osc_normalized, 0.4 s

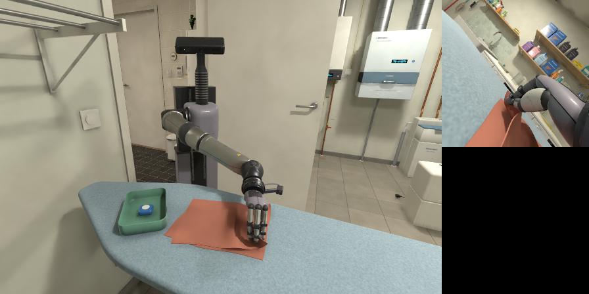R 776 -57 908, 55 -24 -80, 73 -33 60, 0, tips 10 41 103, 17 36 103, 2 44 107, -11 38 102. Camera 1124 -288 1279, -88 33 -33, 34 94 1

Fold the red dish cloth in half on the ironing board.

[0.001, -0.053, 0.002, 0.001, 0.003, -0.013, 1.00, 0.000, 0.000, 0.000, 0.000, 0.000, 0.000, 0.000, 0.000, 0.000, 0.000, 0.000, 0.000]
